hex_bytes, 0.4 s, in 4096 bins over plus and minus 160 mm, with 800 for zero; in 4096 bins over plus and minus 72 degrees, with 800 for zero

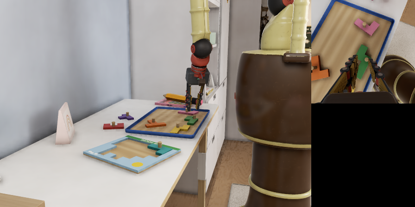R 166 316 1393, -7 93 37, 99 1 15, 30. Camera 400, 0 22 98, 100 1 0

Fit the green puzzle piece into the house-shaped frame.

83084D8B17DB7FF83AC69
